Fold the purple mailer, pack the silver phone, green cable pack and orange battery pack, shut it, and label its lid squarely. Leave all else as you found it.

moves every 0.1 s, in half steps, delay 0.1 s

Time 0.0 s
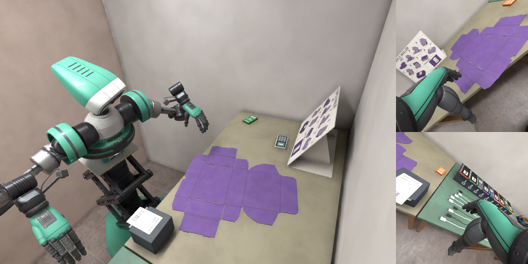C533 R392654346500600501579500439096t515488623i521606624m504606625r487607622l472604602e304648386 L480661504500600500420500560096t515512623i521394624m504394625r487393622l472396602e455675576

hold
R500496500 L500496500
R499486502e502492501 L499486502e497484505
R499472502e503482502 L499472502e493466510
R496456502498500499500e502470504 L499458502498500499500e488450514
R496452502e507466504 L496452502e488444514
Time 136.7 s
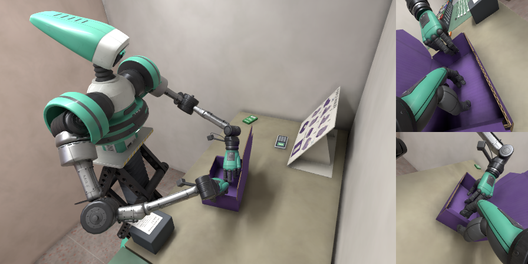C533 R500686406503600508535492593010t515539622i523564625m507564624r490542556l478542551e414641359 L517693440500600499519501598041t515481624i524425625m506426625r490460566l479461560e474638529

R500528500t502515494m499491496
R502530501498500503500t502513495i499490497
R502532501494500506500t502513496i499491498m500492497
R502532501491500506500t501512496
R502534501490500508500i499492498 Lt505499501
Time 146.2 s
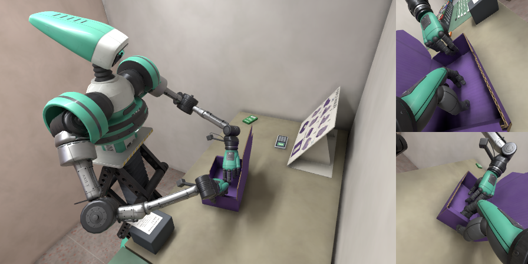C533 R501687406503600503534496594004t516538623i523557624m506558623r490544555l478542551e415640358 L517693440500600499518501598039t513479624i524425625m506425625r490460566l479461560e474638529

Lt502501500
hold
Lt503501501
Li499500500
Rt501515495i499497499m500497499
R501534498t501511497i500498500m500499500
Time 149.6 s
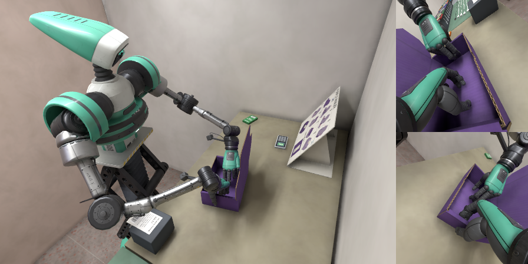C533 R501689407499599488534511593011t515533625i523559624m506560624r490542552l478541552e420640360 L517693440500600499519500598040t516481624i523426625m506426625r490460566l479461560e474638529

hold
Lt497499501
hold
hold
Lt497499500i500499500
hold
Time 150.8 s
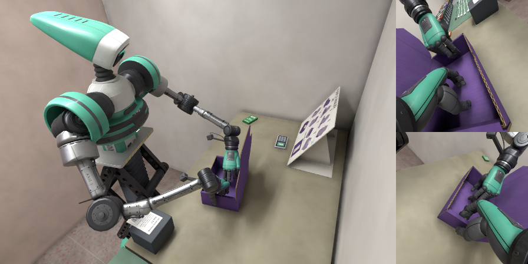C533 R501688407499600494535506594011t515534625i523560625m506561625r490543557l478541553e418640359 L517693440500600499518501598040t516481625i524427626m506425625r490460566l479461560e474638529

R500496493517500497500i500501500m500501500l501499501 Lt495498499
R501500496512500496500t500504499i500499500m500499500r500499502l501500501
R502502497508500498500m500499500
Rt500502500l500500501
Rr500500501 Lt496498500
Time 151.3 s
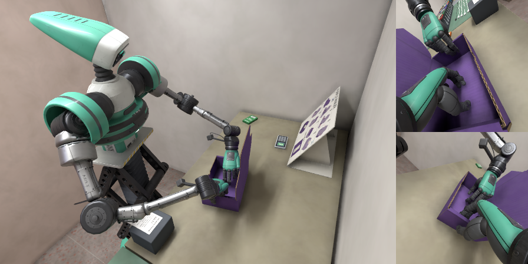C533 R500687406502600505535495594009t515537624i523560625m506561625r490541561l479540555e415640358 L517693440500600499519501598040t515481624i524427625m506425625r490460566l479461560e474638529

Li500496500
Rt500503499l501500501
Rm500499500 Li499496501
R504504501492500504500t500501500
R508504503476500511500t500499500m500500499l500500499
R509504504471500512500i500501500m500501500 Lt496497500i500497501
Rt500498500i500502500m500502500
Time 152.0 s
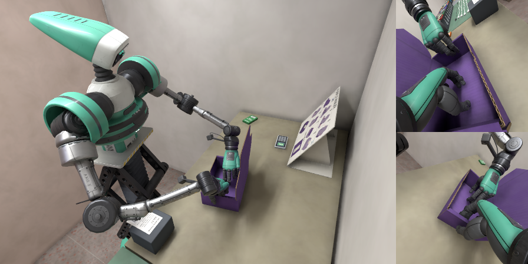C533 R500687406498600495535505594009t515536624i523560625m506561625r490541561l479540556e417640358 L516693440500600499519501598041t515481624i523426625m506425625r490460566l479461560e474638529

Rt500497500i500503500m500503500
Rt500497500i500504500m500504500
Rt500492500i500506500m500506500r500500502l500500502
Ri500504500m500504500r500499503
Rt500494500r500499504
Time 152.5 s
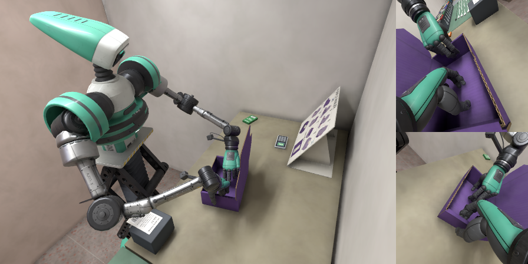C533 R501687406497599490535510593021t515530624i523566625m506567625r490541562l478540556e420639359 L517693440500600499518501598040t515481624i523426626m506425625r490460566l479461560e474638529

R503504499499500502500r500499505l500500502
R501492498 L502506501t497498500i500498500
R500470500r500500504 L502482501
R497442501l501500501 L503444499
R491416503r500500499 L503404499t501501500i500501500
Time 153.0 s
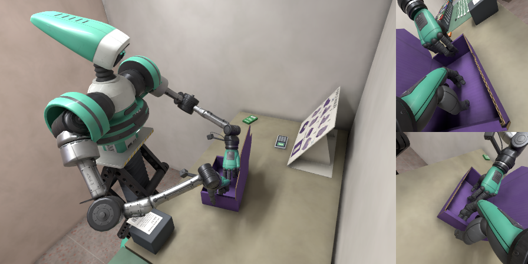C533 R501683406496599490535511593026t515526624i523567625m506568625r490540568l478540559e420638358 L517691440499600499519501598039t512479624i523424626m506425625r490460566l479461560e474638530

R474408500 L497388505t503502500
R454418496l500499501 L490390512i500502500
R436436491 L481404528
R419456488 L468426548
R415468487 L462446561
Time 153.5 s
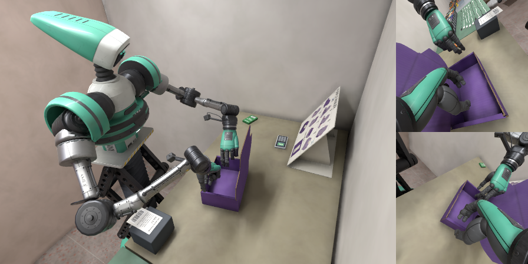C533 R490664405496599490535511593026t515526624i523567625m506568625r490540566l478539560e416634352 L514666444500600499519501598040t515481624i523426626m506425625r490460566l479461560e477632536

R423478490500500500500 L462464561
R448486495 L470478545
R476494496 L485492523
hold
hold
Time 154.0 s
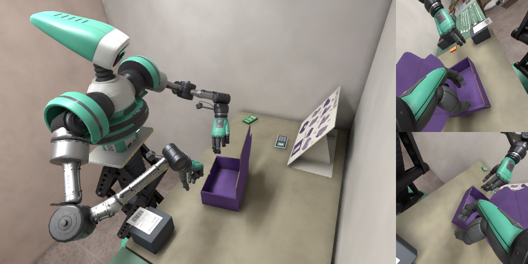C533 R477660404497599490535511593026t515526624i523567625m506568625r490540566l478539560e404630345 L507659455500600499519501598040t515481624i523426626m506426625r490460566l479461560e473627549

R502502501
hold
hold
R497500501 L497500501
R497500501 L496500502
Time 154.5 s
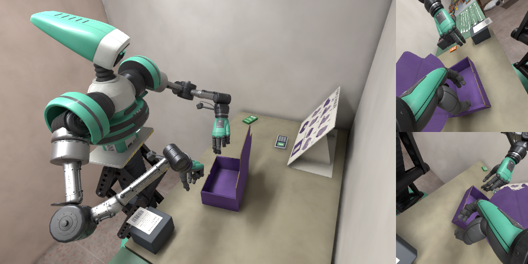C533 R477660404496599490534511593026t515526624i523567625m506568625r490540566l478539560e404630345 L508660455500600499519501598040t515481624i523426626m506426625r490460566l479461560e473627548

R497500501
hold
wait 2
B502505501
B506517504
B512533509
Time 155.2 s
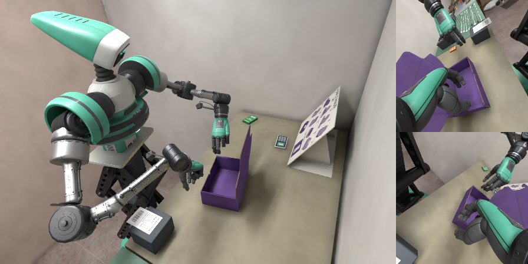C533 R477660404496599490534511593026t515526624i523567625m506568625r490540566l478539560e404630345 L507660456500600500519501598040t515481624i523426626m506425625r490460566l479461560e473627549

B517546512
B520554514
B520555514
B518550513
B514539510
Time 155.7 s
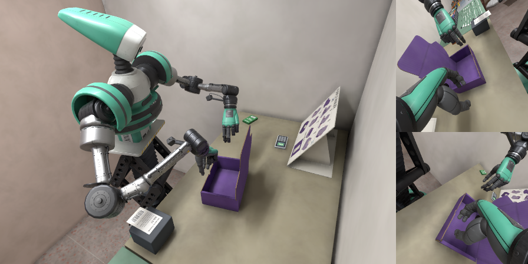C533 R494660426497599490531511595026t515526624i523567625m506568625r490540566l478539560e422630364 L522660479499600499515501599040t515481624i523426626m506426625r490460566l479461560e483627570

B508524507
hold
L494496491
hold
hold
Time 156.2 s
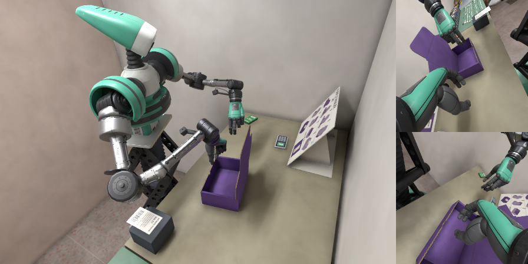C533 R501660437497599489529511595026t515526624i523567625m506568625r490540566l478539560e431630374 L528660491499600499513501599040t515481624i523426626m506426625r490460566l479461560e487627581

hold
hold
hold
hold
hold
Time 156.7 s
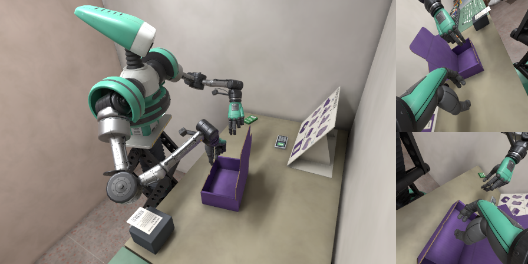C533 R501660437497599489529511595026t515526624i523567625m506568625r490540566l478539560e431630373 L528660490500600499513501599040t515481624i523426626m506426625r490460566l479461560e488627581

hold
L524504507501486498500t500502500i500498500m500498500
L552510512503472495500t500507500i500493500m500493500
L582516518504456493500t500513500i500488500m500488500
L598520519505448492500t500516500i500484500m500484500
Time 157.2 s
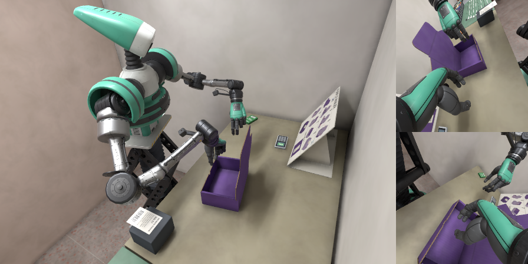C533 R500660436497599490529511595026t515526624i523567625m506568625r490540566l478539560e431630373 L533660491501600500504500600045t515483624i523423626m506423625r490460566l479461560e488627581

L607522520505442489500
L609522519506440487500
L611522520506438487500
L613522522508438488500
L613522522508438488500
